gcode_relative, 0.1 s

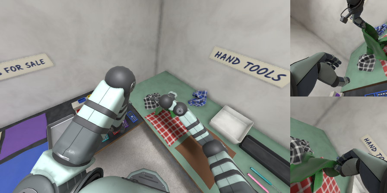R 588 -37 1007, 26 -8 -96, 91 -31 27, 0, tips 12 39 102, 15 50 106, 2 47 104, -11 43 102. L 463 213 1003, 56 -13 -82, -79 19 -58, 43, tips 12 -11 105, 18 -67 105, 3 -67 105, -11 -68 102. Base. Head 14 48. Camera 132 20 1526, 65 16 -74, 24 -97 0

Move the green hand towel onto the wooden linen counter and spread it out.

T1 G91 G1 X1.5 Y-2.0 Z8.5 A-0.3 B-0.7 C0.9 S0.0
T2 G91 G1 X0.0 Y0.0 Z0.0 A0.0 B0.0 C0.0 S43.8
